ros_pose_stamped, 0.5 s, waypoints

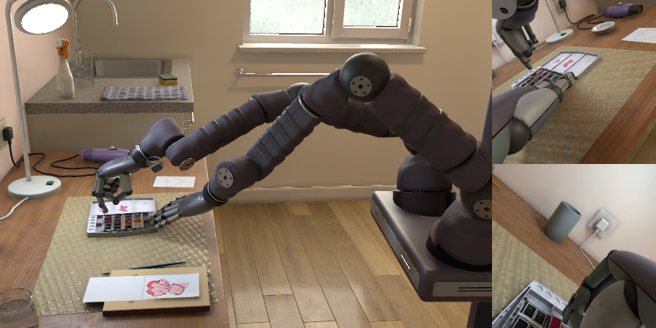R 915 -94 50, 26 4 -97, 95 17 26, 0, tips 25 50 92, 15 46 142, 7 35 82, -9 31 76, -23 32 65. L 673 -65 -1, -4 -27 -96, -95 32 -5, 32, tips 61 -118 83, 27 -159 110, 4 -171 116, -18 -162 111, -41 -137 95. Camera 609 1189 653, -4 -94 -35, -100 3 2
right_pose: {position: {x: 0.9146, y: -0.0942, z: 0.0502}, orientation: {x: 0.635, y: 0.761, z: 0.100, w: 0.085}}
right_gripper: {position: 0.0000}
right_thumb: {thumb_x: 0.0249, thumb_y: 0.0496, thumb_z: 0.0918}
right_index: {index_x: 0.0154, index_y: 0.0456, index_z: 0.1418}
right_middle: {middle_x: 0.0068, middle_y: 0.0350, middle_z: 0.0823}
right_ring: {ring_x: -0.0091, ring_y: 0.0311, ring_z: 0.0759}
right_little: {little_x: -0.0227, little_y: 0.0316, little_z: 0.0649}
left_pose: {position: {x: 0.6730, y: -0.0651, z: -0.0010}, orientation: {x: 0.576, y: -0.806, z: 0.100, w: 0.096}}
left_gripper: {position: 0.0321}
left_thumb: {thumb_x: 0.0612, thumb_y: -0.1181, thumb_z: 0.0828}
left_index: {index_x: 0.0267, index_y: -0.1594, index_z: 0.1096}
left_middle: {middle_x: 0.0041, middle_y: -0.1711, middle_z: 0.1159}
left_ring: {ring_x: -0.0184, ring_y: -0.1615, ring_z: 0.1106}
left_little: {little_x: -0.0414, little_y: -0.1371, little_z: 0.0955}

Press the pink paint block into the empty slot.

right_pose: {position: {x: 0.9102, y: -0.0956, z: 0.0375}, orientation: {x: 0.635, y: 0.761, z: 0.100, w: 0.085}}
right_thumb: {thumb_x: 0.0218, thumb_y: 0.0465, thumb_z: 0.0892}
right_index: {index_x: 0.0150, index_y: 0.0438, index_z: 0.1407}
right_middle: {middle_x: 0.0067, middle_y: 0.0351, middle_z: 0.0802}
right_ring: {ring_x: -0.0090, ring_y: 0.0315, ring_z: 0.0705}
right_little: {little_x: -0.0220, little_y: 0.0313, little_z: 0.0626}
left_pose: {position: {x: 0.6714, y: -0.0651, z: -0.0038}, orientation: {x: 0.577, y: -0.805, z: 0.093, w: 0.103}}
left_gripper: {position: 0.0319}
left_thumb: {thumb_x: 0.0613, thumb_y: -0.1187, thumb_z: 0.0826}
left_index: {index_x: 0.0267, index_y: -0.1588, index_z: 0.1102}
left_middle: {middle_x: 0.0039, middle_y: -0.1696, middle_z: 0.1176}
left_ring: {ring_x: -0.0204, ring_y: -0.1595, ring_z: 0.1136}
left_little: {little_x: -0.0413, little_y: -0.1383, little_z: 0.0935}
